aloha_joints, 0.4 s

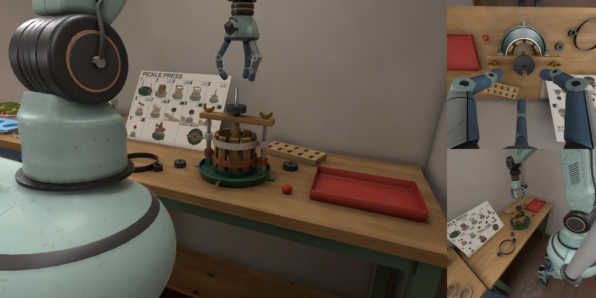R joints 9 15 100 0 60 -71, 463 -75 296, 0 -1 -100, 47 88 0, 71, tips 0 -44 146, 37 22 146, -38 22 146. Torso joints 315. Base. Camera -321 -384 366, 86 39 -32, 42 -91 2
[0.162, 0.255, 1.753, 0.008, 1.049, -1.246, 0.50, 0.000, -0.044, 0.146, 0.037, 0.022, 0.146, -0.038, 0.022, 0.146, 0.315, 0.000, 0.000, 0.000]

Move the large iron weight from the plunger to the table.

[0.150, 0.301, 1.834, 0.015, 0.927, -1.222, 0.51, 0.000, -0.044, 0.146, 0.038, 0.022, 0.146, -0.038, 0.022, 0.146, 0.315, 0.000, 0.000, 0.000]
